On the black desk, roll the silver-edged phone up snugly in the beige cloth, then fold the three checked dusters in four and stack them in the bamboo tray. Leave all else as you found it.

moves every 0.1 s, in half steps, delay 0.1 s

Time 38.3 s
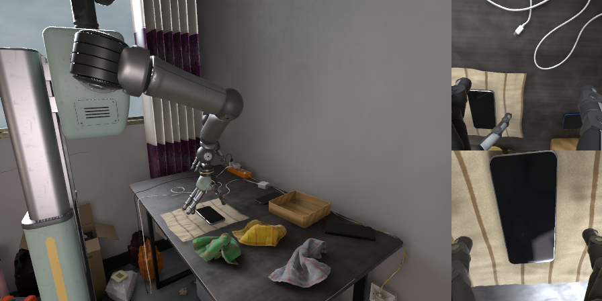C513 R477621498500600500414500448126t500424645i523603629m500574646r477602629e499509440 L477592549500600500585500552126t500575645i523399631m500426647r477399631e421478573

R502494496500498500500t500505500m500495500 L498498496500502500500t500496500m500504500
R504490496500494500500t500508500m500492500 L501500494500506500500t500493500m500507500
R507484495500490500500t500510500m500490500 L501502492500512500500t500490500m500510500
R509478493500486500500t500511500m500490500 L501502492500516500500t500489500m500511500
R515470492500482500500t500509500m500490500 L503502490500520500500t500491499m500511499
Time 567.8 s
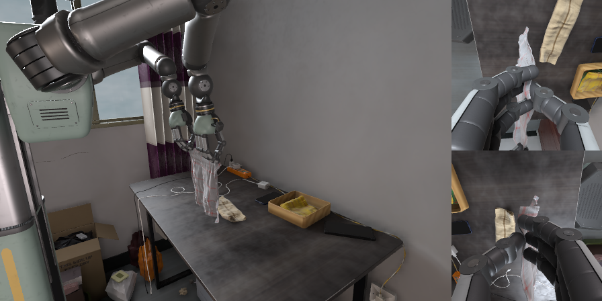C513 R488552449511599508417514446000t500488646i523499646m500505649r477501647e492451378 L459552492521598493583486554000t500507646i523504644m500491649r477503645e406452553

R498498498
hold
hold
hold
hold
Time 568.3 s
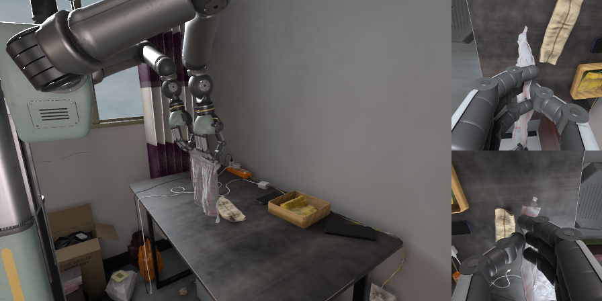C513 R487552449511599508417514446000t500488646i523499646m500505649r477501647e492451378 L459552492521598493583486554000t500507646i523504644m500491649r477503645e406452553

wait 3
R498498500t500506498
Rt500509497i500498499m500492497r500496499
R496498502t500511496i500497498m500491496r500495498
R496500504
R496500504
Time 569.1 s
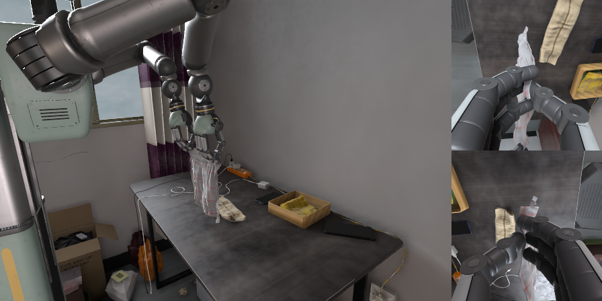C513 R487552449511599508417514446000t500490646i523497645m500505649r477500646e492451379 L459552492521598493583486554000t500507646i523504644m500491649r477503645e406452553

hold
R496498502
R496498502
hold
hold
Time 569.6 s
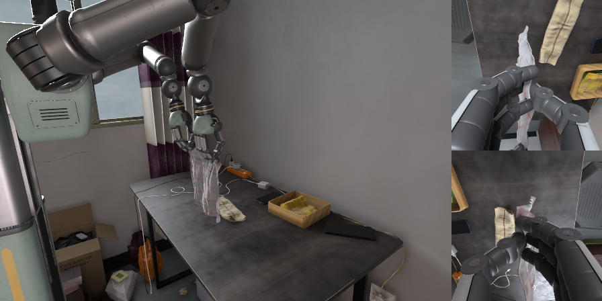C513 R487552450511599508417514446000t500490646i523497645m500505649r477498646e492451379 L459552493521598493583486554000t500506646i523504644m500491649r477504645e406452553

hold
hold
hold
R496498500 L498498500
R494498499500502500500 L498498502502502500500
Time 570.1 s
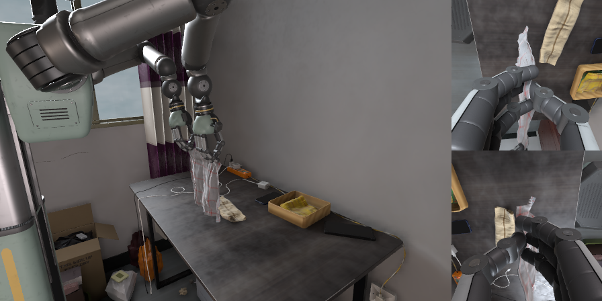C513 R487552450511599508417514446000t500490646i523497645m500505649r477498646e492451379 L459552493521598493583486554000t500506646i523504644m500491649r477504645e406452553

R490496497502506500500 L500500502504506502500t500490495i500499500m500512495
R488496497502508500500 L500500502504508502500
R486498496502508502500 L502500502506508503500
R484498498502510502500 L502500504507508505500t500491496r500500499
R480498498504512502500 L501500506507510505500r500499500e514490483
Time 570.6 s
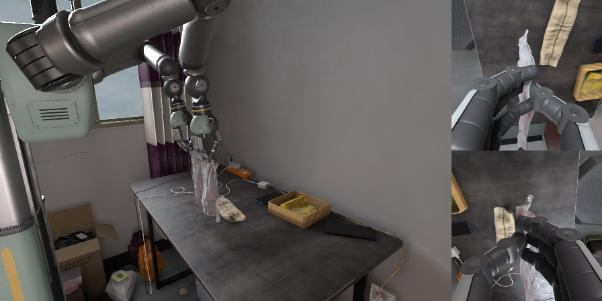C513 R484552450511599508413513452000t500490646i523497645m500505649r477498646e492451379 L459552494517598496587487548000t500506645i523503644m500491649r477504645e408451551

R478498498504514502500 L501502506507512505500
R474498499502516504500 L503502506507516505500i500500501r500500501
R472498501502518504500t500509496 L503502508506520505500
R468498500502522502500 L505502511504522502500
R464500502500524502500e497492524 L505502513502524502500
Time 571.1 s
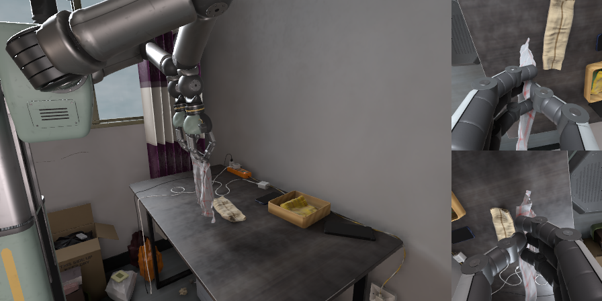C513 R477552450509599509406512467000t500490646i523497645m500506649r477498645e492452380 L461553496513599499594488533000t500506645i523503645m500491649r477504645e410449548

R459500505498526502500e498492534 L505502513502526502500
R457500505498526502500e500498536 L506502515500526502500
R457500505500526502500e500500532 L507504513500526502500
R457502507500526502500e498500538 L507504513500526502500
R457502507500528502500 L507504511502526502500
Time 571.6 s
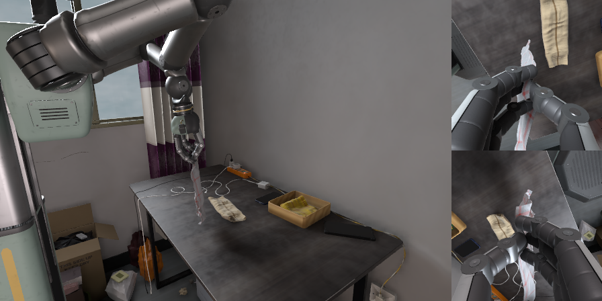C513 R466552451509599506401510491000t500490646i523497645m500506649r477497645e492450390 L463555500510599497599491508000t500506645i523503645m500490650r477504645e410449549

R459500509500528502500 L507502511502528500500
R461500510500526504500 L507502509500528500500
R461502510498526504500 L507502509500526502500
R463502510498528502500 L507504509502526502500
R465502510500528502500 L505504507502528502500e509494489
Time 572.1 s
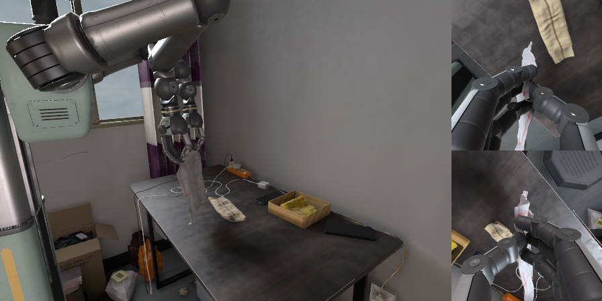C513 R456553454508600502402508517000t500490646i523497645m500506649r477497645e490450401 L465556503507600495598492482000t500506645i523503645m500490650r477504645e410450549

R469500509500526502500 L506502503502526502500
R469500509500526502500 L508500501502526500500
R471500511502526504500 L508502499502526500500
R473500511502526504500e492500521 L508502497504526500500
R473500511500528502500e487486527 L509502493504526500500
